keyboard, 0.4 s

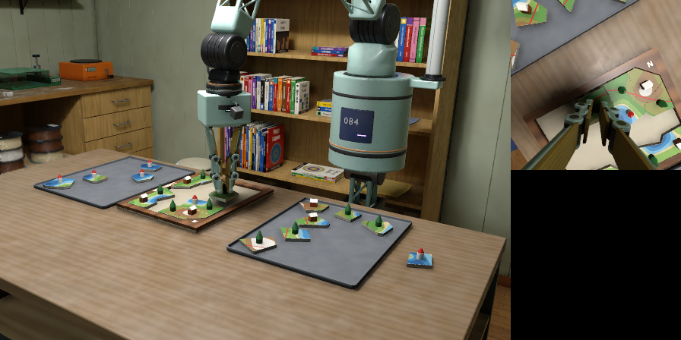R -74 429 1266, 0 100 1, -94 0 -35, 14. Camera 1298, 1 29 96, 100 -2 0

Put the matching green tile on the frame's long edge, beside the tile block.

> d1 f8 x14
